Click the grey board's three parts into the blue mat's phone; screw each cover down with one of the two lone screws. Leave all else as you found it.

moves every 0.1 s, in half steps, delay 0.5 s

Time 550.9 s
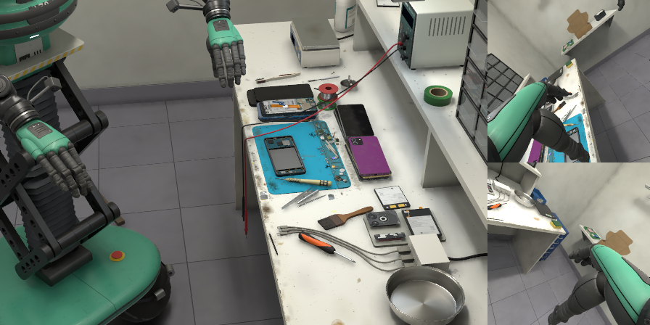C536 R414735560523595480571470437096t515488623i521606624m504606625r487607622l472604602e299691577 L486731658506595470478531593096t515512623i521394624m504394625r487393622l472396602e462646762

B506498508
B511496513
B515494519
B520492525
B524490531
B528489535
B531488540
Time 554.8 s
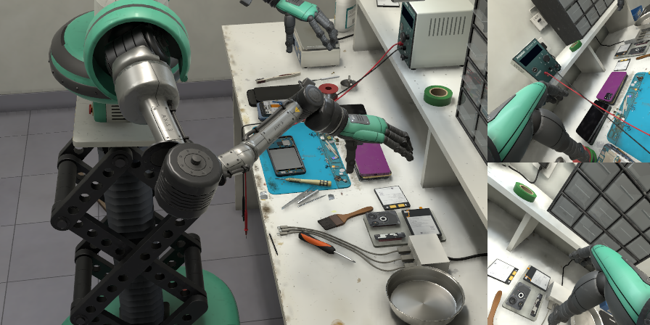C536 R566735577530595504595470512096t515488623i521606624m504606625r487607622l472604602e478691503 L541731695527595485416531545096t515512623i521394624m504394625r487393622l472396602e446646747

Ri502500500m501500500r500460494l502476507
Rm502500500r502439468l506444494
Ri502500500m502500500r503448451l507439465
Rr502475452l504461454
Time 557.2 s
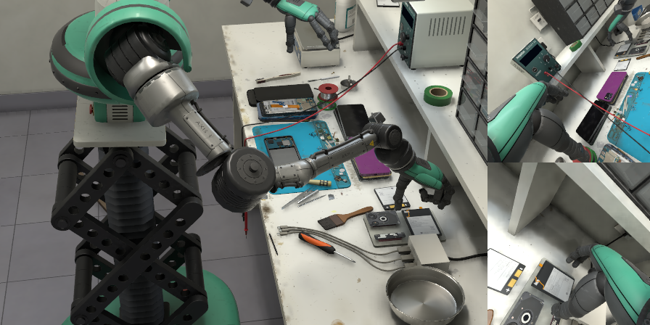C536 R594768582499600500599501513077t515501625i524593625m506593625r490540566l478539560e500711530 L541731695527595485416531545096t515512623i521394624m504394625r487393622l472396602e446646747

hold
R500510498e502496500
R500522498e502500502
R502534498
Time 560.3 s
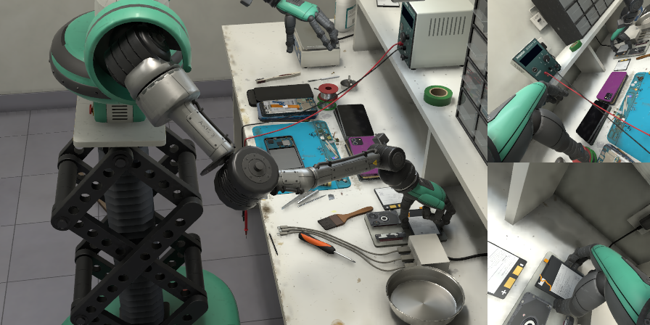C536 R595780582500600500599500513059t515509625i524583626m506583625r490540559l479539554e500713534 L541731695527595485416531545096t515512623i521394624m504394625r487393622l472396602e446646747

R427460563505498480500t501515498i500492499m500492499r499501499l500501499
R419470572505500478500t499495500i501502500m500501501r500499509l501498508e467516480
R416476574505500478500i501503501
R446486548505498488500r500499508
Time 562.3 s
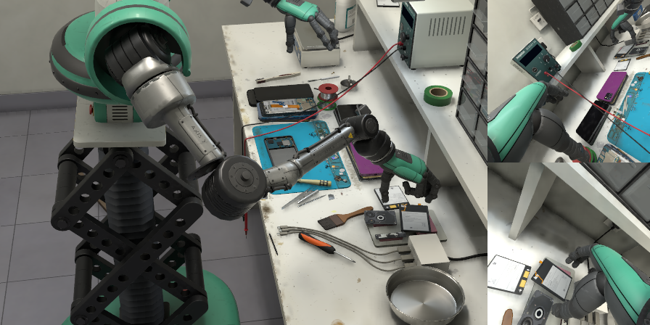C536 R588766583504600501600496495075t515501624i524591626m506591625r490540566l479539559e497713528 L541731695527595485416531545096t515512623i521394624m504394625r487393622l472396602e446646747

hold
R500506502500496500500t500497500i500504500m500504500
R502510504500492500500t500494500i500507500m500507500
R502516504500486500500m500506500
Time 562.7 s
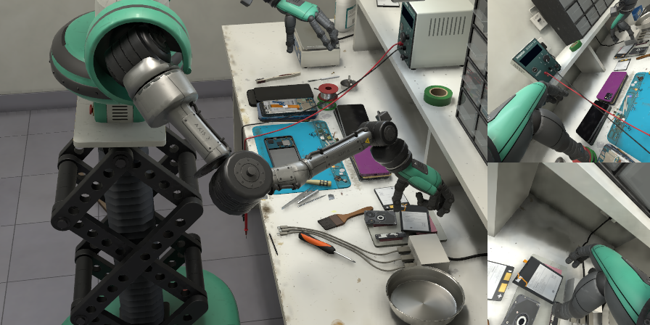C536 R591767578500600500600500491075t515501624i524591626m506591625r490540566l479539559e498712529 L541731695527595485416531545096t515512623i521394624m504394625r487393622l472396602e446646747

R504522504500482500500
R504526504500478500500
R504526506500478498500e504496500
R504528504500484498500
R504528502500492500500
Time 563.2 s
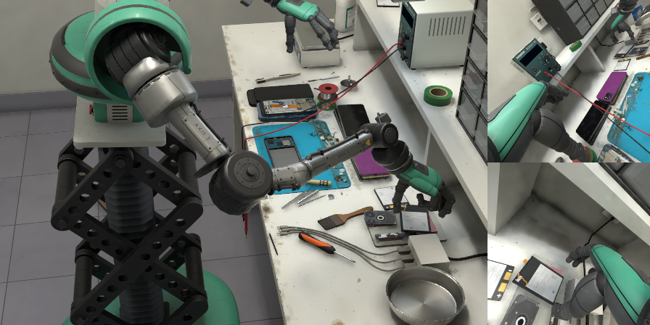C536 R592769579500600500600500495084t515497624i524597626m506596625r490540566l479539559e498713530 L541731695527595485416531545096t515512623i521394624m504394625r487393622l472396602e446646747

R500526502
R500518500
R500512498
R500508500
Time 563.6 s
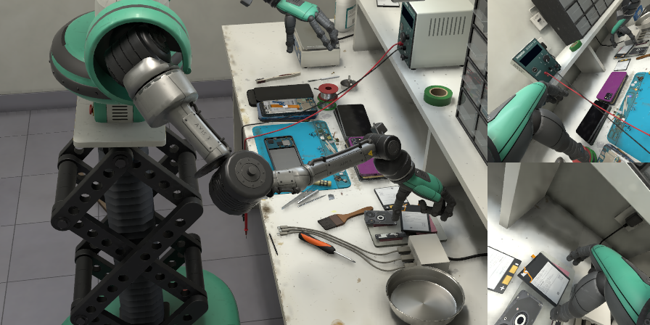C536 R593775580500600500599500510088t515495624i524598626m506598625r490540566l479539559e498712530 L541731695527595485416531545096t515512623i521394624m504394625r487393622l472396602e446646747

R502504500
R506500500
R510498500
R510498500
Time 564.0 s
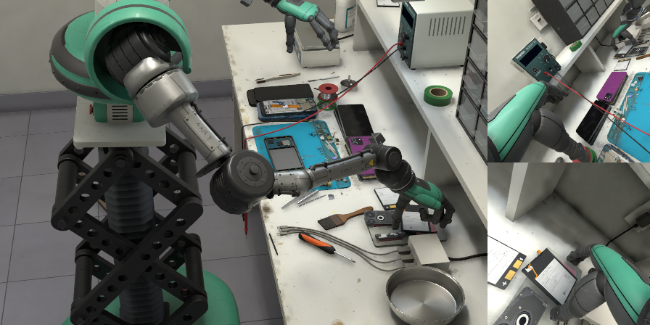C536 R593780580500600500599500513088t515495624i524598626m506598625r490540566l479539559e498714531 L541731695527595485416531545096t515512623i521394624m504394625r487393622l472396602e446646747

R512498499
R512500499
R512500499
R510500498
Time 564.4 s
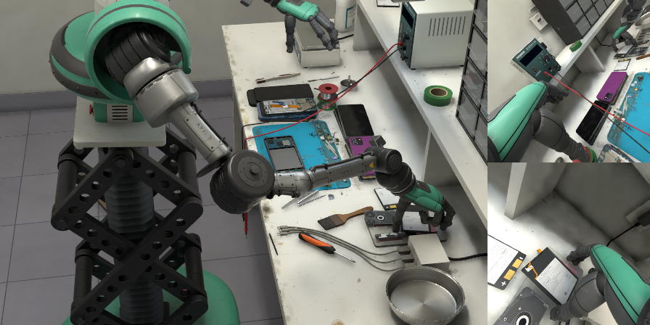C536 R594781580500600500599500513088t515495624i524598626m506598625r490540566l479539559e499714532 L541731695527595485416531545096t515512623i521394624m504394625r487393622l472396602e446646747

R510498500
R512498501
R510498498
R508500498
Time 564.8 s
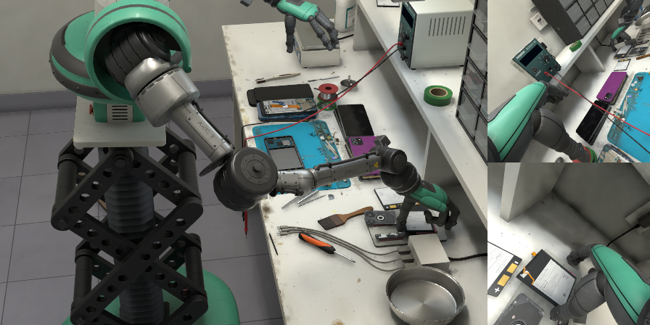C536 R596781580500600500599500513088t515495624i524598626m506598625r490540566l479539559e501714534 L541731695527595485416531545096t515512623i521394624m504394625r487393622l472396602e446646747

hold
hold
hold
R492500500
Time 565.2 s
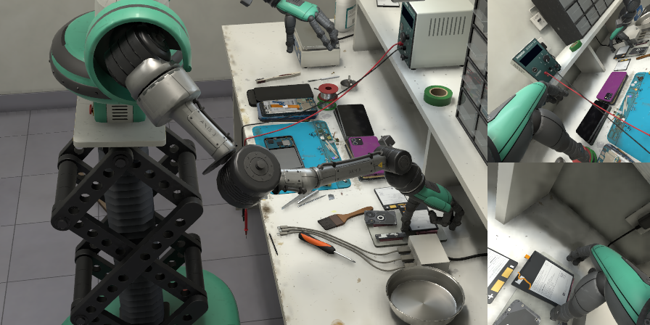C536 R599780580500600500599500513088t515495624i524598626m506598625r490540566l479539559e502713536 L541731695527595485416531545096t515512623i521394624m504394625r487393622l472396602e446646747

R486498501t500504500i500498500m500497500
R488498501t500506500i500496500m500495500
R494500502t500506500m500495500
R498500506500498500500i500496500m500496500
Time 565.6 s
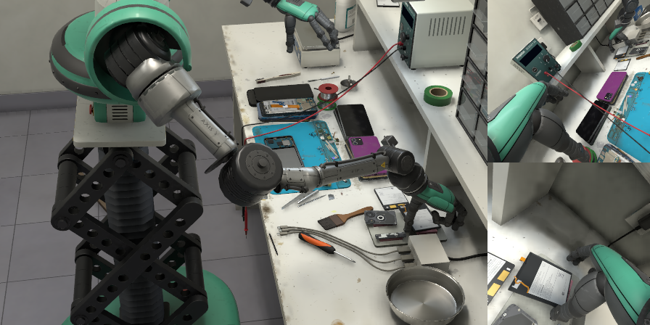C536 R599781580500600500599500513088t515495624i524598626m506598625r490540566l479539559e502713536 L541731695527595485416531545096t515512623i521394624m504394625r487393622l472396602e446646747

R498500510500494500500t500504500i499500500m500498500
R495500514500492500500t500500501i500498500
R495500518500492500500
R495500520500490500500t500499500
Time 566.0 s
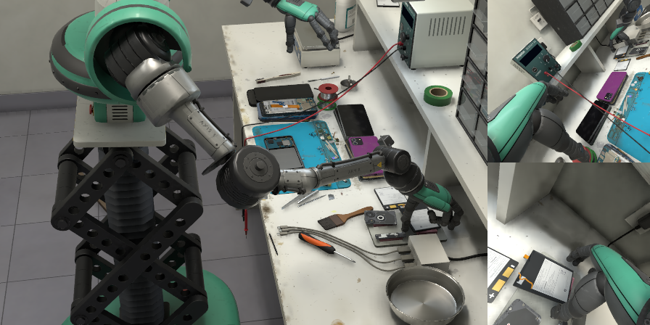C536 R597780580500600500599500513080t515500624i524595626m506595625r490540566l479539559e501714535 L541731695527595485416531545096t515512623i521394624m504394625r487393622l472396602e446646747

R493500520500490500500
R493500518500492500500
R495500516500494500500
hold
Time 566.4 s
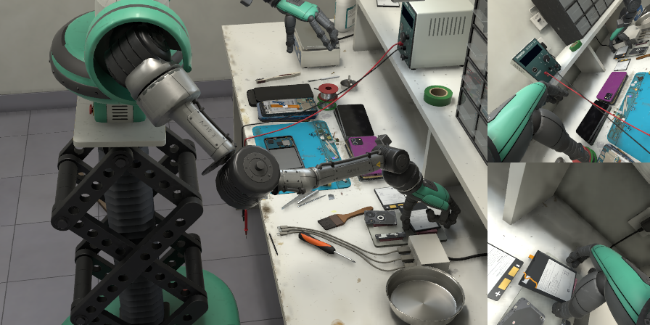C536 R597781582500600500599500517075t515503625i524593626m506592625r490540566l479539559e501714535 L541731695527595485416531545096t515512623i521394624m504394625r487393622l472396602e446646747

hold
R500500500t501503500i500498500m500497500
Rt501509500i500493500m500491500
Rt500512500i500489500m500488500
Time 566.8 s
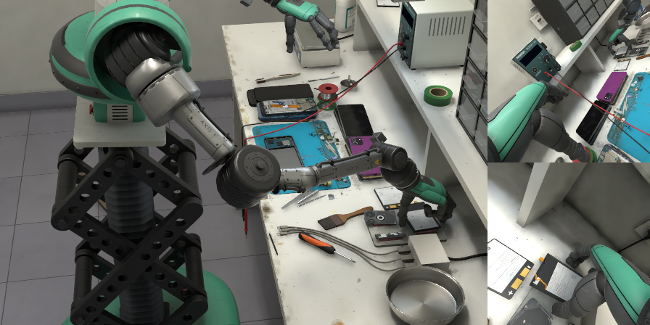C536 R595781586500600500597500523075t514502624i524592626m506592625r490540566l479539559e501714536 L541731695527595485416531545096t515512623i521394624m504394625r487393622l472396602e446646747

Rt500512500i500489500m500493500
Rt500503500i499500500m500499500
Rt501509500i499500500m500498500r500500498l500500498
Rt501515499i499497500m500495499r500500497
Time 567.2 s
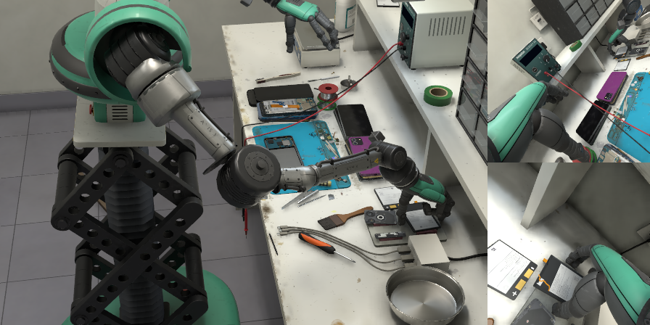C536 R595781587500600500597500524071t515504624i524590626m506589625r490540566l479539559e502714536 L541731695527595485416531545096t515512623i521394624m504394625r487393622l472396602e446646747

Ri500495500l501500497
Rt501515499i500493500m500492499r500500497
Ri500492500m500491499r500500497l501501497
Rt500515499
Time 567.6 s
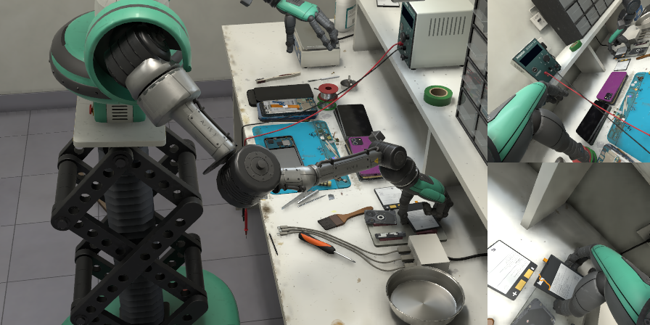C536 R595781587500600500597500524062t515508624i523585626m506584625r490540566l479539559e502714536 L541731695527595485416531545096t515512623i521394624m504394625r487393622l472396602e446646747

Rr500500497l500500498
Rl500500498
R500500500r500500497l500500498
R500494500
R500486500
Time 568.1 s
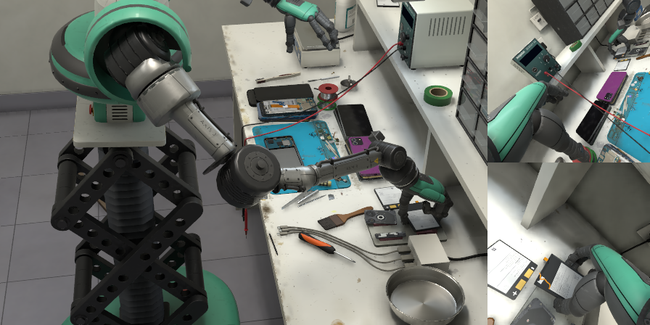C536 R595781587500600500597500524060t515510624i524584626m506584625r491540561l479540555e502714536 L541731695527595485416531545096t515512623i521394624m504394625r487393622l472396602e446646747

R500474500r499501499l500501499
R498464502
R490456510
R477454517500500498500t501516499r500501499l500501499
R461458530502500492500e483496471
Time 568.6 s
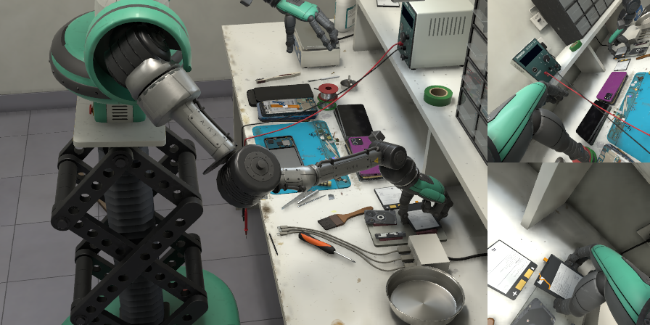C536 R595780587500600500597500524059t515510624i524584626m506584625r491540558l479540553e502714536 L541731695527595485416531545096t515512623i521394624m504394625r487393622l472396602e446646747

R446464542505500484500e472504467
R433470553507502480500r500502499e463514472
R425478561507502480500
R421482562507502480500
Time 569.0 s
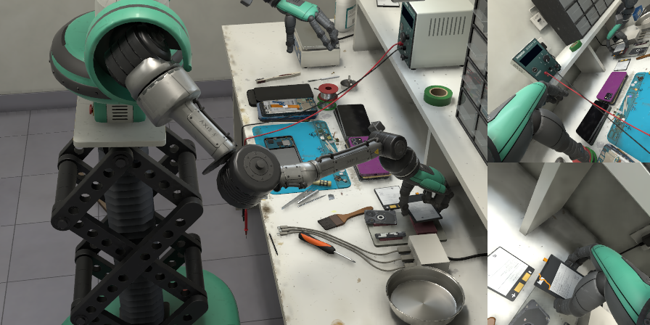C536 R594772588500600500597500524059t515510624i524584626m506584625r490541557l479541552e501712533 L541731695527595485416531545096t515512623i521394624m504394625r487393622l472396602e446646747

R421484564507502480500
R421484564505502480500
R421488564505502482500
R423496565502502492500
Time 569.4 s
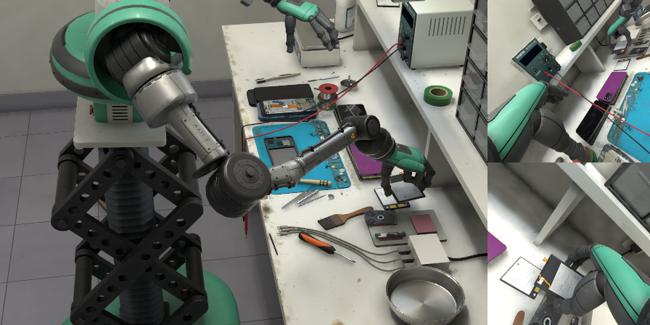C536 R582765598513599504597487522059t515510624i524584626m506584625r490542556l478541551e494715527 L541731695526595485416531545096t515512623i521394624m504394625r487393622l472396602e446646747

R425502565500502504500e494530536
R427506565497502514500e504526546
R427512567495500520500e505528556
R427514567493500522500e503530564
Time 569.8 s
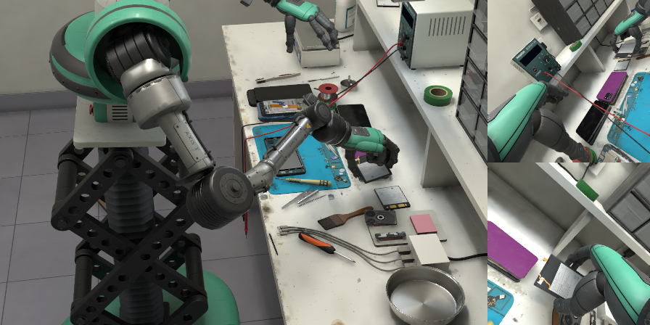C536 R566761612528596508594471520059t515510625i524584626m506584625r490543556l478541551e486722529 L541731695526595485416531545096t515512623i521394624m504394625r487393622l472396602e446646747

R429516565493502522500e501528568
R431516563493502520500e499524568
R435518559495502520500e497522566
R444524551495502520500
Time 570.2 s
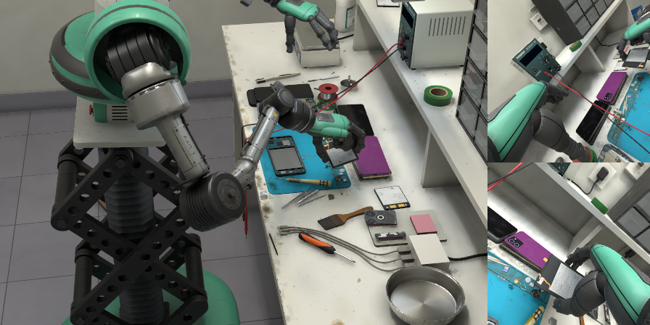C536 R549761626524597507595475518059t515510625i524584626m506584625r490543556l478541551e485729538 L541731695526595485416531545096t515512623i521394624m504394625r487393622l472396602e446646747

R454532540495502516500
R469536527498500508500
R481540515
R492534506
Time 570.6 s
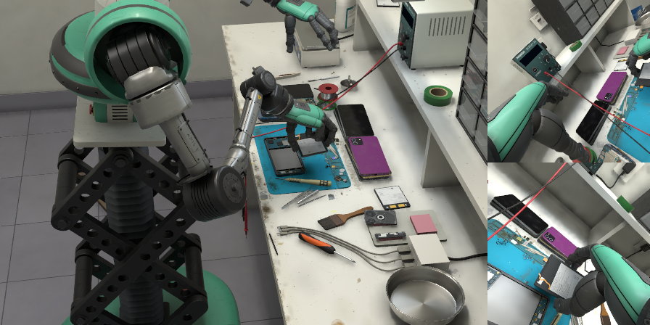C536 R533765639509600502598491518059t515510625i524584626m506584625r490543556l478541551e485734553 L541731695527595485416531545096t515512623i521394624m504394625r487393622l472396602e446646747

R498526500
R500514498
hold
hold
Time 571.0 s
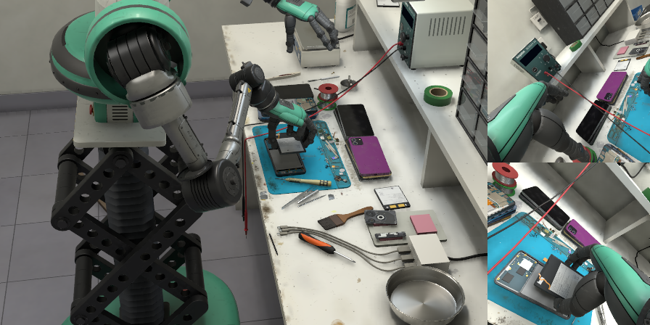C536 R524772647500600500599500517059t515510625i524584626m506584625r490543556l478541551e482737559 L541731695527595485416531545096t515512623i521394624m504394625r487393622l472396602e446646747

hold
R500500498502500500500
R500504498
R500506496504498500500
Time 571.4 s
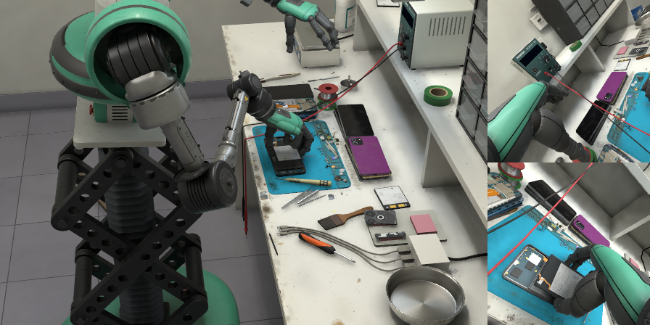C536 R524777647500600500598500517059t515510625i524584626m506584625r490543556l478541551e481737559 L541731695527595485416531545096t515512623i521394624m504394625r487393622l472396602e446646747

R498506496
R498504498502500500500
R500504500
hold
hold
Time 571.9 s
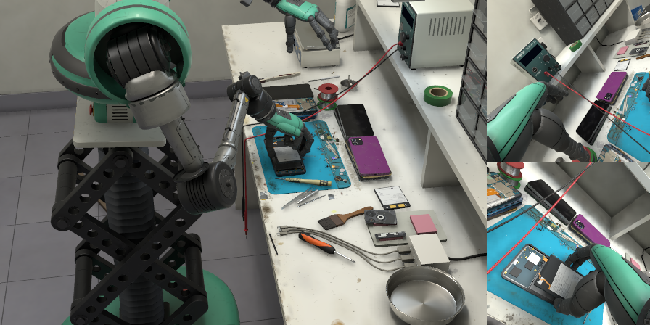C536 R524777647500600501598500517059t515510625i524584626m506584625r490543556l478541551e481737558 L541731695527595485416531545096t515512623i521394624m504394625r487393622l472396602e446646747

hold
R498498500
hold
hold
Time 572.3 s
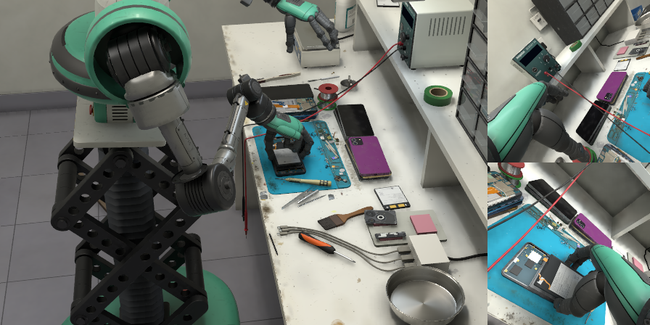C536 R524778647500600502598500518059t515510625i524584626m506584625r490543556l478541551e480737557 L541731695527595485416531545096t515512623i521394624m504394625r487393622l472396602e446646747

hold
hold
R498498500500498500500
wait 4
R502500500500502500500
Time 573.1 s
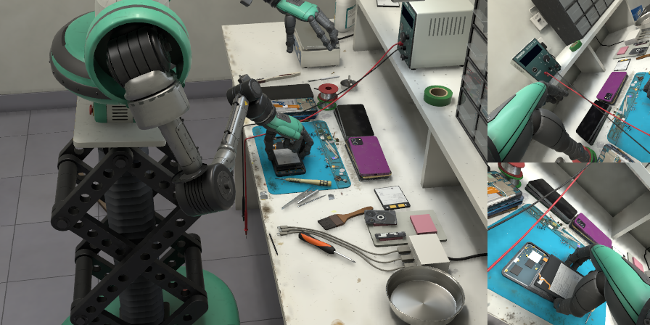C536 R523778647500600502598500518059t515510625i524584626m506584625r490543556l478541551e480737557 L541731695527595485416531545096t515512623i521394624m504394625r487393622l472396602e446646747

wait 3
Rt501508500i500497500m500496500
Rt499500500i500499500m500499500
Rt500499500i500501500m500501500
Rt500499500i500502500m500502500
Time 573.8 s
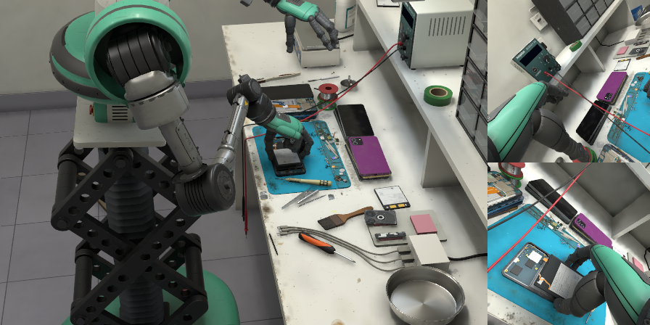C536 R524778647500600502598500518059t515510625i524584626m506584625r490543556l478541551e480737557 L541731695527595485416531545096t515512623i521394624m504394625r487393622l472396602e446646747

Rt500499500i500503500m500503500
Rt500498500i500503500m500503500
Rt500497500r500499502l500499501
Rr500498504l500499503
Rr500497505l500499503
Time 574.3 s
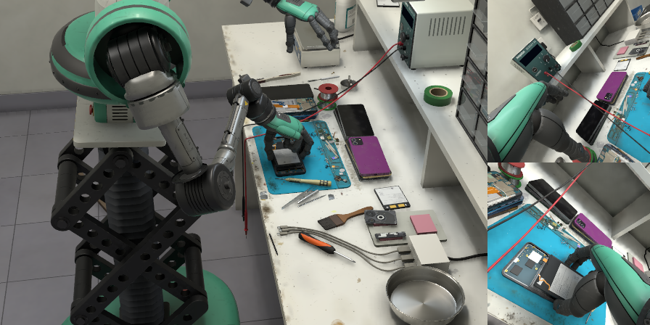C536 R524778647500600502598500518063t515508625i524585626m507585626r490543556l478541551e480737557 L541731695527595485416531545096t515512623i521394624m504394625r487393622l472396602e446646747

Rr500499506l501499506
Rl500500504
Rr500500504l500500503
Rl500500502
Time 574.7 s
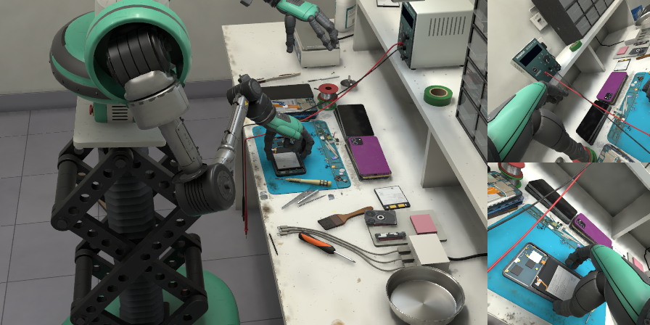C536 R524778647500600502598500518068t515505625i524588626m507588626r490542558l478541552e480737557 L541731695527595485416531545096t515512623i521394624m504394625r487393622l472396602e446646747

R500498500r500500502
R500494500
R498492504t500505500i500497500m500494500r500500501l501499501
R498496508496500500500t500510500i500491500m500489500
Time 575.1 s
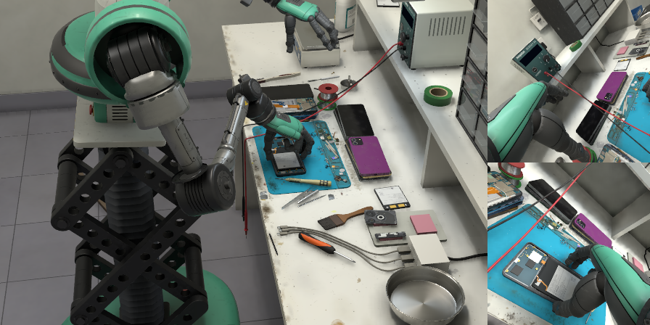C536 R524778647500600502598500518069t515505625i524588626m507588626r490541564l478540557e480737557 L541731695527595485416531545096t515512623i521394624m504394625r487393622l472396602e446646747

R498498508t500511500i500490500m500488500
Rt500510500i500490500m500488500
Rt500510500i500489500m500487500
Rt500509500i500487500m500489500
Rt500510500i500493500m500494500
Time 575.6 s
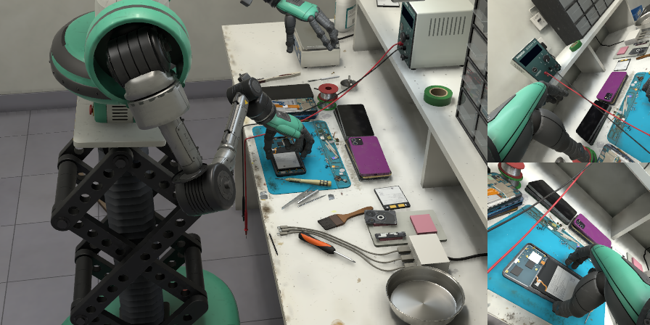C536 R523777647500600502598500518065t515507625i524587626m507585626r490541566l479539559e481737558 L541731695527595485416531545096t515512623i521394624m504394625r487393622l472396602e446646747

Rt500500499i500497499m500498499
Rt500504499i499495499m500497499r500500499
R500502500t500504500i500497500m500499500r499500500
R500508500t500505500i499497500m500498500
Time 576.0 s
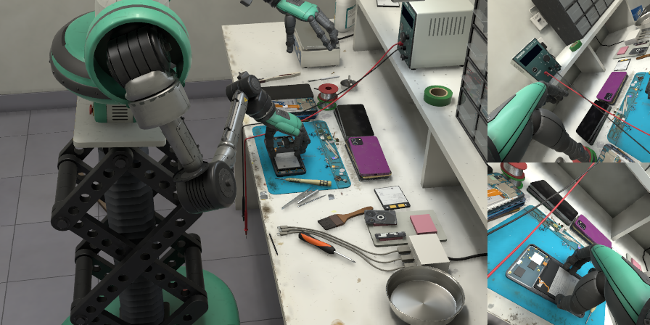C536 R523777648500600501598500518037t515520625i524573626m507569626r490540566l479539559e481737559 L541731695527595485416531545096t515512623i521394624m504394625r487393622l472396602e446646747

R500512500t501509498i499496499m500496499r500500498l500501498
R500512500t500501500i500500499m499500500r501500500l500500501
R500514498498500500500i501501500m500502500r500500501l500500501
R500518498e504498498
